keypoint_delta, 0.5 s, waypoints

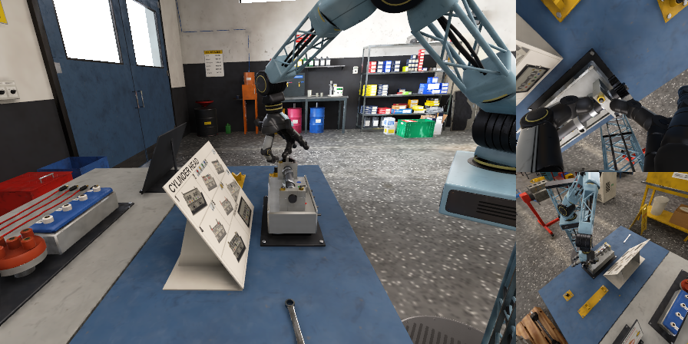R 75 287 955, 12 99 4, 71 -11 70, 25, tips 0 -25 158, 30 124 157, 0 23 160, -30 124 157. Base. Camera 465, -1 33 94, 100 3 0

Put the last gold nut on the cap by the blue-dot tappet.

R500372500498500496504499503t500500500i500500500m500501500r500500500 B500500500
